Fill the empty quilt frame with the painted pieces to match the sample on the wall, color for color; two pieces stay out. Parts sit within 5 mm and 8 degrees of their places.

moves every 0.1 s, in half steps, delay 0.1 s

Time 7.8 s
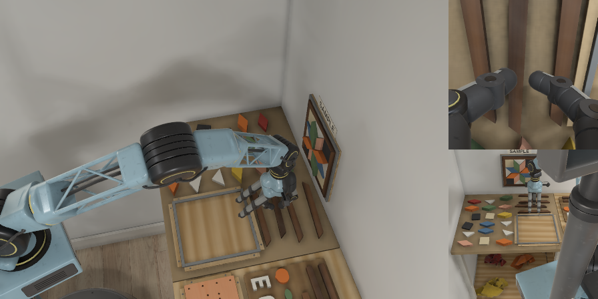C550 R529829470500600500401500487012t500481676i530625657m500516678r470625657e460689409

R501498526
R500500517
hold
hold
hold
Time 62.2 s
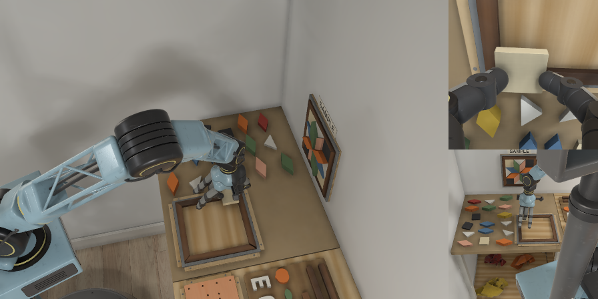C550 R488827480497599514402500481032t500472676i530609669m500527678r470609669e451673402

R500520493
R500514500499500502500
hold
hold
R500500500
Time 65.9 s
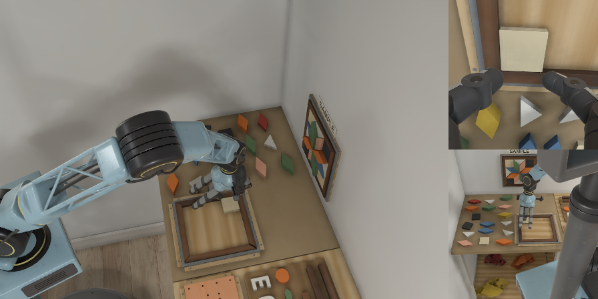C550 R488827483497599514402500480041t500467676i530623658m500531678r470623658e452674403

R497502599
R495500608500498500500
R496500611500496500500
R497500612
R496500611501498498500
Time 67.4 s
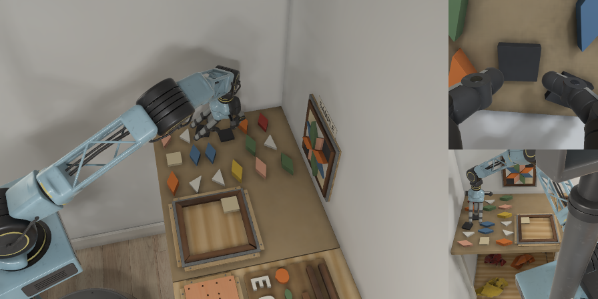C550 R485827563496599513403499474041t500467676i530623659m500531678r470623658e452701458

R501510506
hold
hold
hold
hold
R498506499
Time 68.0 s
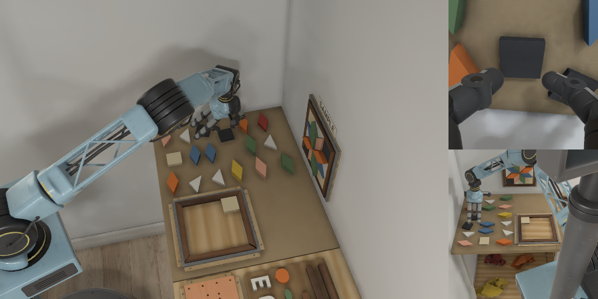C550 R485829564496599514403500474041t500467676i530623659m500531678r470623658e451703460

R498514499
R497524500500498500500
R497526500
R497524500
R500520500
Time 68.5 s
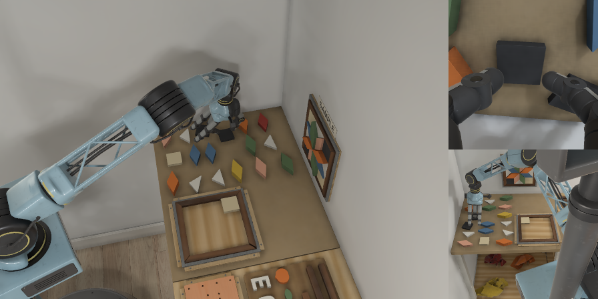C550 R485833564496599513404500473041t500467676i530623659m500531678r470623658e452705461

R500514500
R500510500
hold
hold
hold
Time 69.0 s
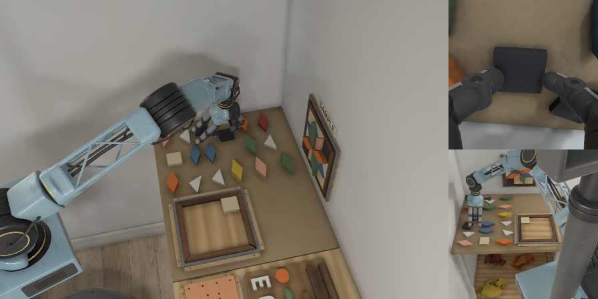C550 R485836564496599514404500473041t500467675i530623659m500531678r470623658e452707462

Rt500503500i500502498m500496500
Rt500504500m500495500
Rt500504500m500495500
Rt500504500m500495500
Rt500504501m500495500
Rt500499500m500495500
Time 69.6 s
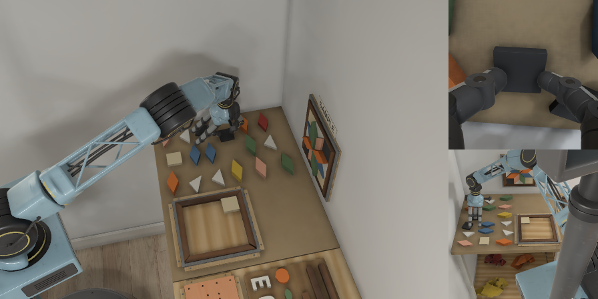C550 R485836564496599514404500473032t500470676i530622659m500526679r470623658e452707462

Rt500502499i500502498m500495498r500500499
Rt500503499i500498501m500494498r500497502
Rt500504499i500497503r500496504
Ri500497502r500498502
Ri500499501r500499501
Ri500498502
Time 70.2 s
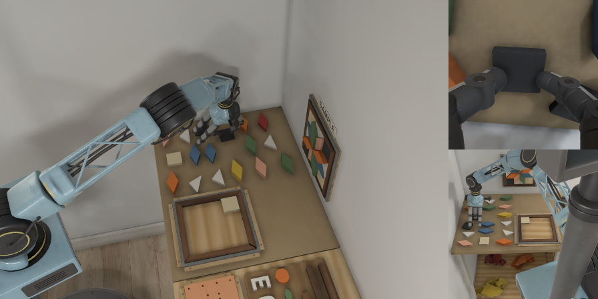C550 R484836564496599514404500473032t500469676i530617663m500525678r470617663e452707462

Ri500496503r500498501
R500494500i500498501
R500482500
R501468496500502500500i500498501
R501456488500504500500i500495503
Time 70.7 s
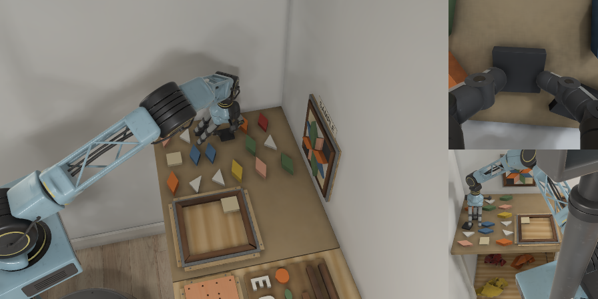C550 R485835564496599514404500473032t500469676i530614666m500525678r470610669e452706462

R501460471500512500500
R505474449500522500500i500496503
R506490425500532500500
R507496406500538500500
R509498393499542502500
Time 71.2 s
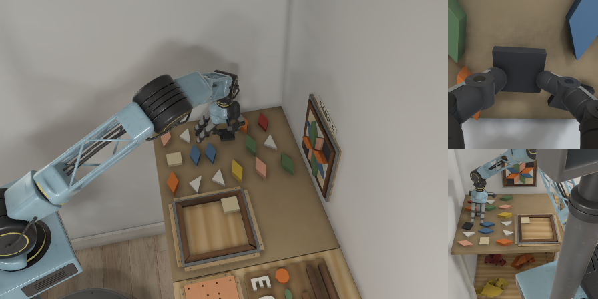C550 R485827554499599514401501489032t500469676i530609669m500525678r470610669e450694454

R508498387499544502500
R508500387499544502500
R507498389500542500500
R508498387500542500500
R510498388497542500500
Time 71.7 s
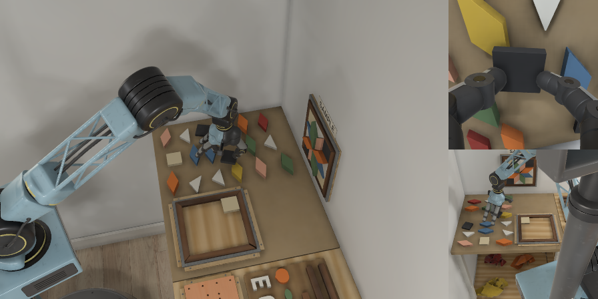C550 R488827525504599514404500528032t500470676i530608670m500525678r470610669e447677441

R510500388497542500500
R509500390499542502500
R508500387499544502500
R508498387500544500500
R508498392498542499500
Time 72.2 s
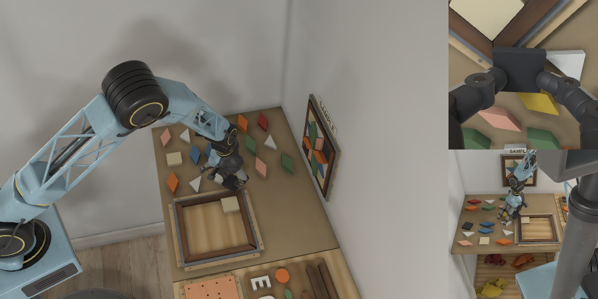C550 R490827495509599511423500563032t500469676i530608670m500525678r470610669e441666432

R507500389497542500500
R507500389499542502500
R509500390500542500500
R509498393497542500500
R508500402497542500500
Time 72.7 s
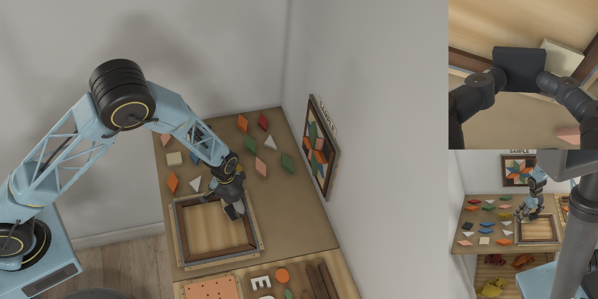C550 R493827465513599507453500588032t500470676i530608670m500525678r470610669e437659424

R506500418500534500500
R504502441500526500500
R502510467497516500500
R501518488
R500516497
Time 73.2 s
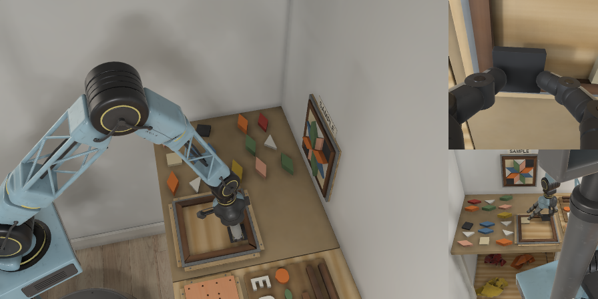C550 R494828446514599503480500598032t500470676i530608670m500525678r470610669e436657420

R501508498
hold
hold
hold
R500500500
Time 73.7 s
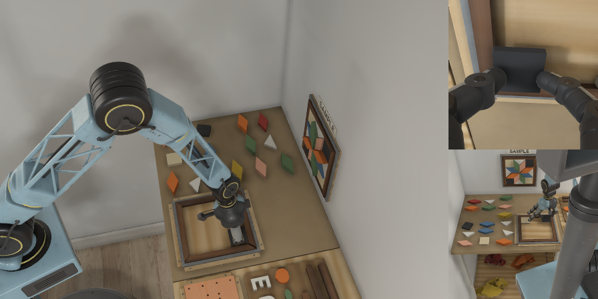C550 R495830446514599502480501598032t500470676i530608670m500525678r470610669e437658421

R503504502500498500500
R503506502
hold
R500502500
R500506500
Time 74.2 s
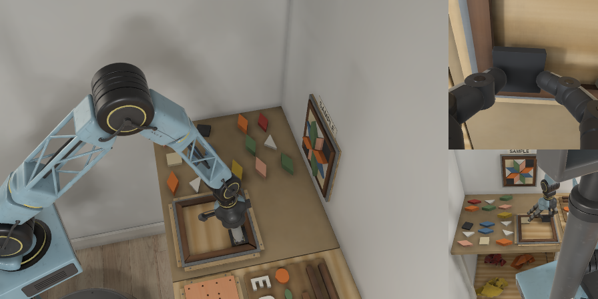C550 R495831446514599502479501598032t500470676i530608670m500525678r470610669e438659421

R500508500
R500508500
R501506498
R501506498
R502506497
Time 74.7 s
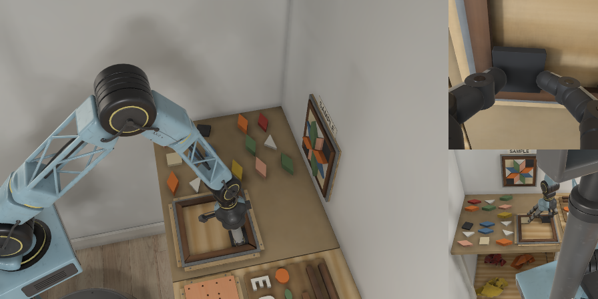C550 R495833446514599502479501598032t500470676i530608670m500525678r470610669e439660422

R502506497
hold
hold
hold
R500500500i500500499m500495498r500505496
Rt500502499i500504497m500498499r500509493
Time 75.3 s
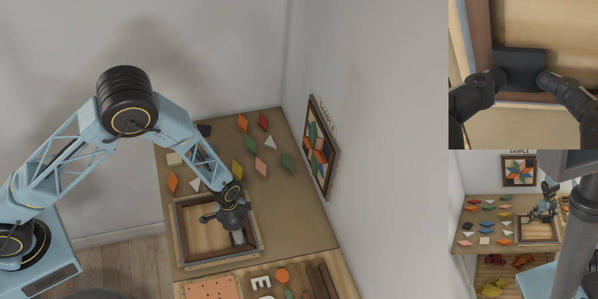C550 R496834446514599502479501598032t500470676i530608670m500525678r470610669e440661422

Rt500499499i500512491m500503499r500508494
Rt500497500i500514490m500506500r500515488
Ri500512491m500506500r500511490
Rr500508493
Rr500504496
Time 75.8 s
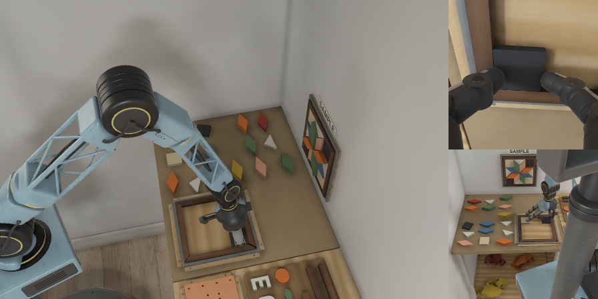C550 R496834446514599502479501598040t500468676i530623658m500530678r470622660e440661422

hold
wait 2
R500498500
R500488500
R499478502
R497468510500504500500
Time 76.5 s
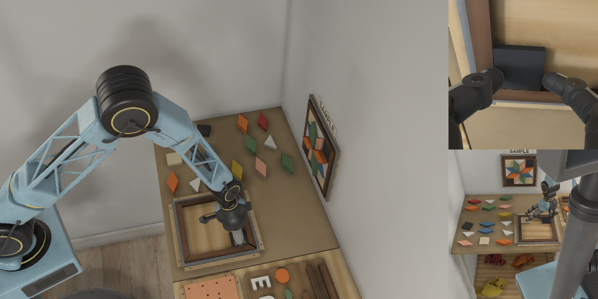C550 R496833446514599502479501598041t500467676i530624657m500531678r470625657e439661421

R495468521500510503500
R490478545499522504500
R484492565498532506500
R479500589500538507500
R476500601501542508500
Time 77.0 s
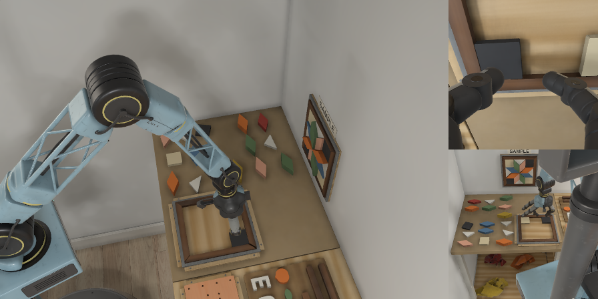C550 R493827454511599500494500600041t500467676i530624657m500531678r470625657e435657428

R474498603501544508500
R473500604501546508500
R472502606503544510500
R473500604503544510500
R476498604504544508500
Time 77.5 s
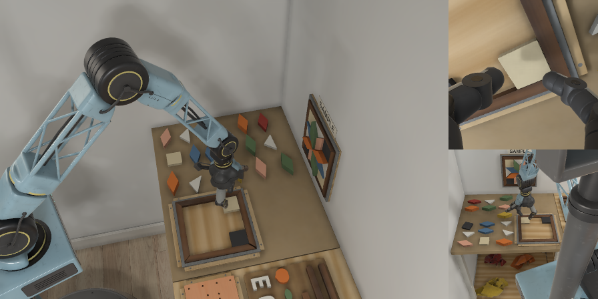C550 R486827482503600499534500594041t500467676i530624657m500531678r470625657e431661447

R475500605505544506500
R474502603507544508500
R474500603507544508500
R473500602508544506500
R472500603508544506500
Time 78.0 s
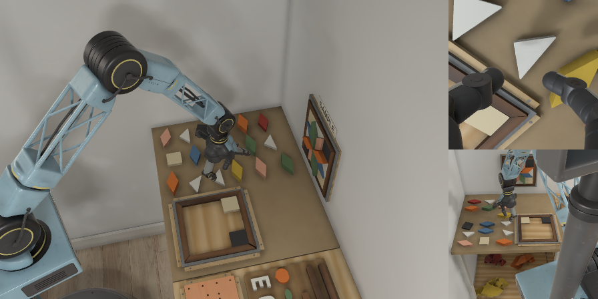C550 R479827509496600503569501572041t500467676i530624657m500531678r470625657e426667462

R474498603509544504500
R474500603509544504500
R473500602510544503500
R472500603510544503500
R472500603512544501500
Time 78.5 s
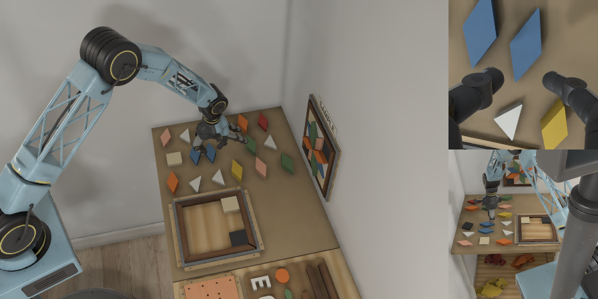C550 R472827537495599512593500538041t500467676i530624657m500531678r470625657e420672475

R473500602510544500500
R473498597510544500500
R474500593510540500500
R481502570508532499500
R486500549507524498500
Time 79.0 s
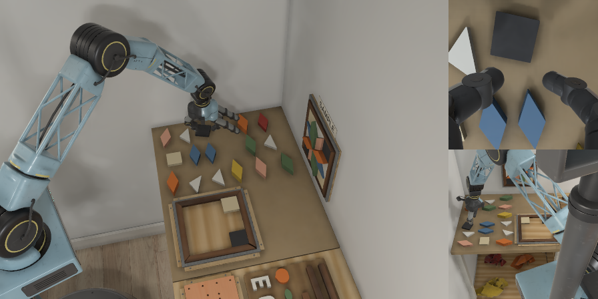C550 R465827564500598521600501498041t500467676i530624657m500531678r470625657e410677488

R494504525504514498500
R497510510
hold
hold
hold
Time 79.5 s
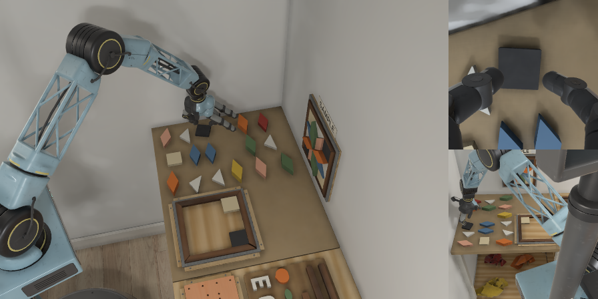C550 R463829571503597524599500486041t500467676i530624657m500531678r470625657e406680493

hold
R498508499
R497516498
R497522498
R498524499
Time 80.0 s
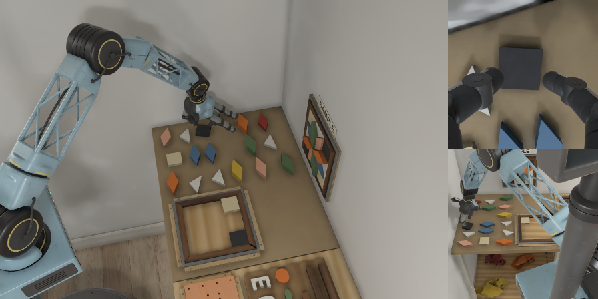C550 R462830571503597524599500487041t500467676i530624657m500531678r470625657e406680493

R498524499
R498522499
R500516500
R500508500
hold
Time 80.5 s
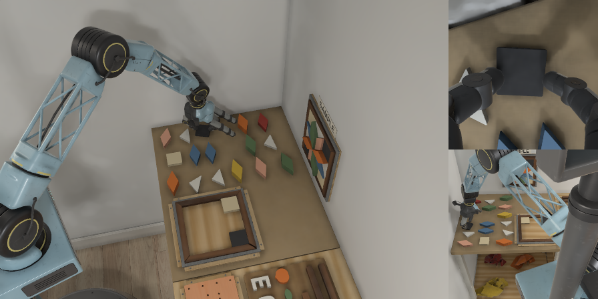C550 R462836570503597524599500486041t500467676i530624657m500531678r470625657e408684494

hold
R500500500
hold
Rt500502500m500498500
R500502500t500505500m500495500
hold
Rt500505500m500495500
Rt500505500m500495500
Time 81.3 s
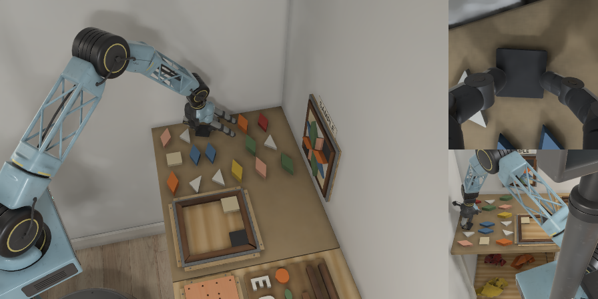C550 R462837571503597524599500487035t500470676i530624657m500528678r470625657e408684494

Rt500502500m500499500
Rt500503499i500499501m500495499r500498502
R498500499i500496504m500494498r500494505
R498490499i500494505r500493506
R498476499i500494505r500492506
R499460494i500495504r500492506
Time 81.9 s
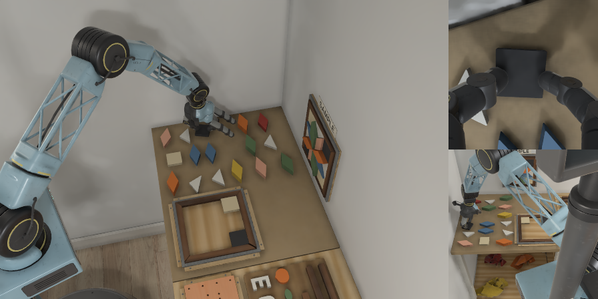C550 R462835570503597524599500487032t500471676i530620661m500527678r470619662e408684494

R501454486500498500500t500504499i500495504r500493505
R499464464500496500500i500496503r500494504
R497482443500494500500
R495494419499492502500i500498501r500497502e516462457
R495498402499490502500i500498501
